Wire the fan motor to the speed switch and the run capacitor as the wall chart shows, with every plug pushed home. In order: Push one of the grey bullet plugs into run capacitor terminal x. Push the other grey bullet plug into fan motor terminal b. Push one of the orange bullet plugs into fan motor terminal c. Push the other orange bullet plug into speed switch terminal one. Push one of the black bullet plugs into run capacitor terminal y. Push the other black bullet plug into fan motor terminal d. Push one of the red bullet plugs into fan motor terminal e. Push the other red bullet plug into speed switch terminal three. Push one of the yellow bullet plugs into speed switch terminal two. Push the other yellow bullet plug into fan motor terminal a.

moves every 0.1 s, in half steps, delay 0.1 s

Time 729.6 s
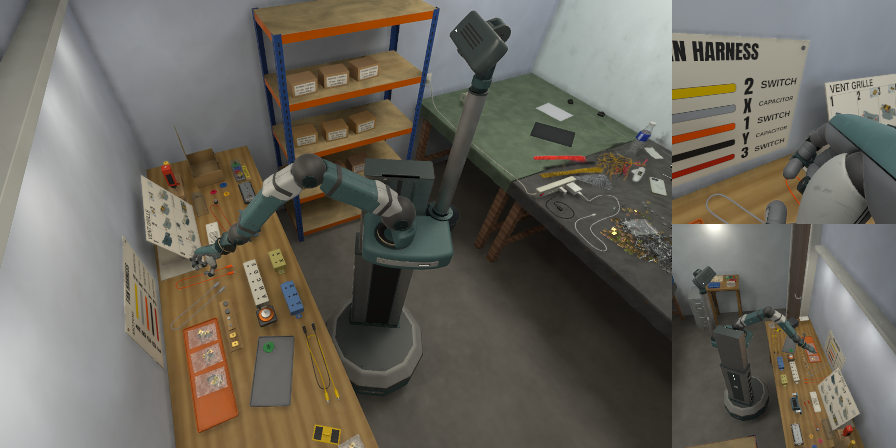C548 R377767434471585456415498553014t517526606i518568608m506544575e479661447

R513540585498516498500
R511542570498514498500
R510558550498510500500
R507578532498506500500
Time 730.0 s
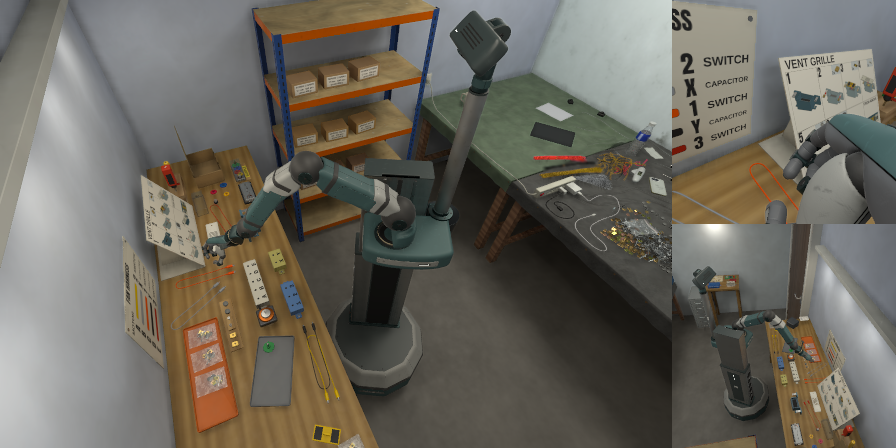C548 R380776450467585458422500562014t517526606i518568608m506544575e476666453

R503596516500504500500
R502602508
R502598504
R502588502
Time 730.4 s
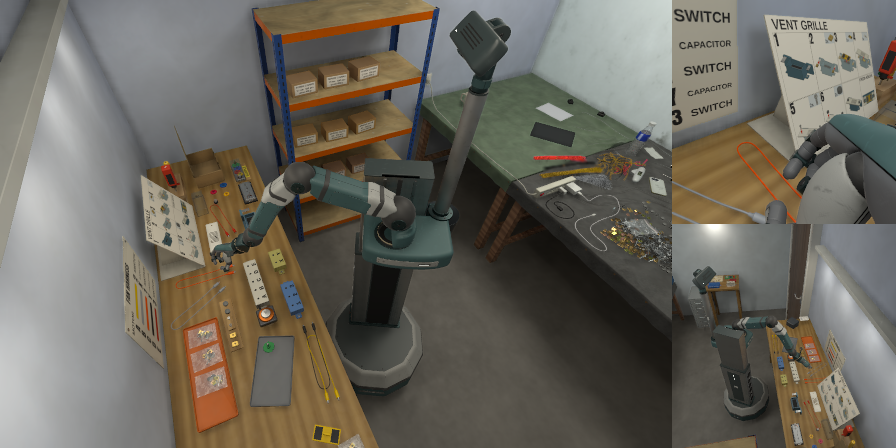C548 R380796453466585459423500564014t517526606i518568608m506544575e469681455

R500572500
R500552500
R500526502
R502508502
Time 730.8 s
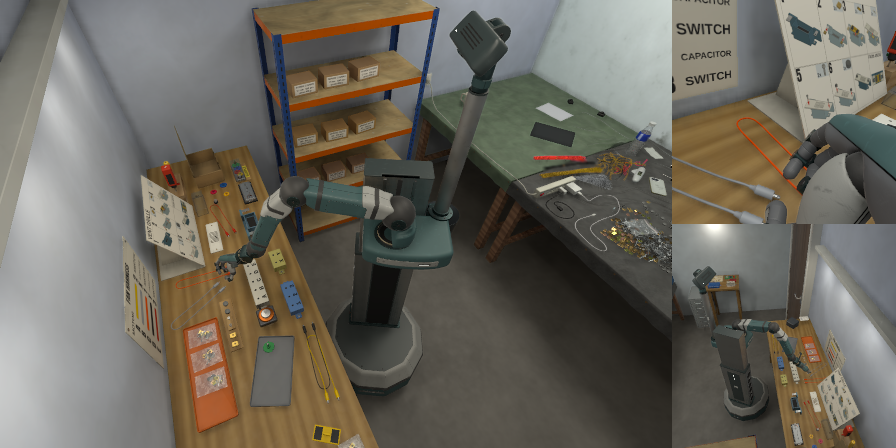C548 R381810453466585459423500564014t517526606i518568608m506544575e466691455

hold
hold
R490506488500498500500
R481512473500496500500
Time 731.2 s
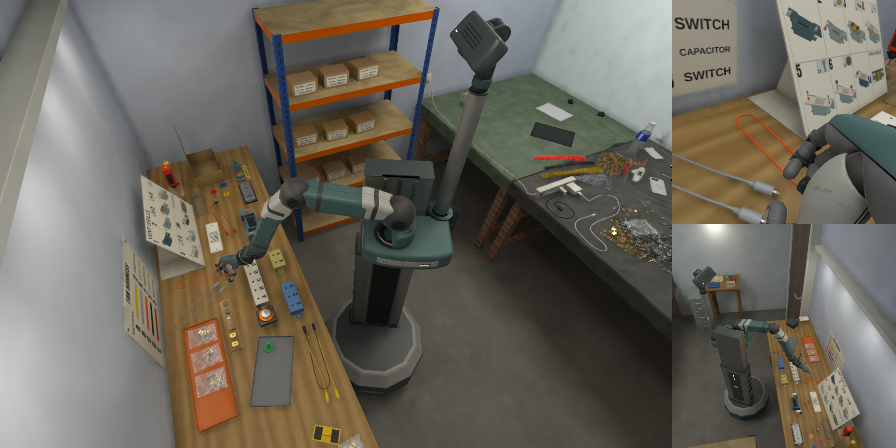C548 R380811453466585459423500564014t517526606i518568608m506544575e466692455

R477518465500494500500
R477520465500494500500
R485524473500494500500
R493524486
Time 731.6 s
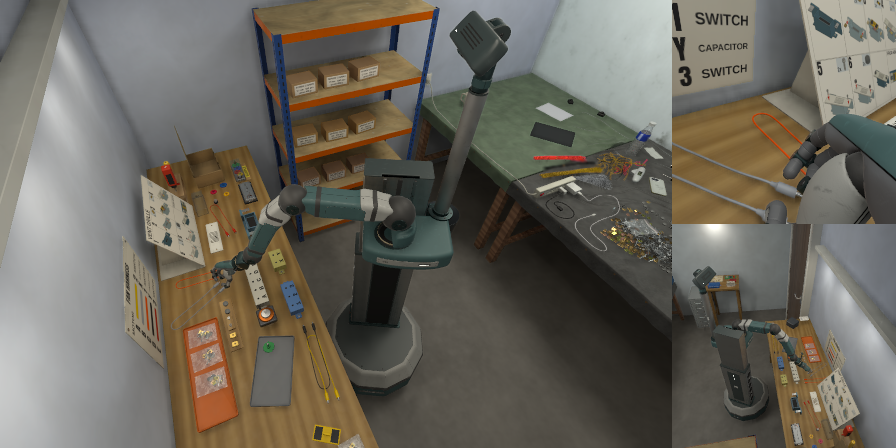C548 R376815446468585457420500561014t517526606i518568608m506544575e465699451

R498526494
R500526498
R500528500
R500528500
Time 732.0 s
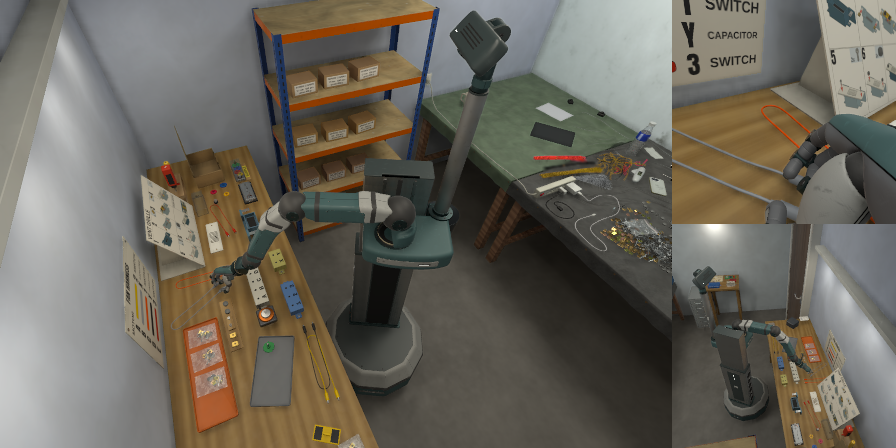C548 R375820444468585457420500560014t517526606i518568608m506544575e465704451

R500528500
R500528500
R500524502
R500520502
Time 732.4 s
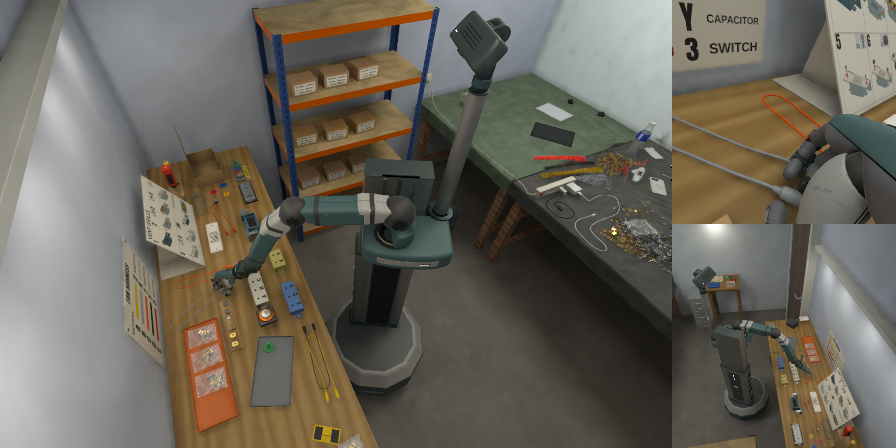C548 R375827444468585457420500560014t517526606i518568608m506544575e464710451

hold
R502508500
hold
R504508498
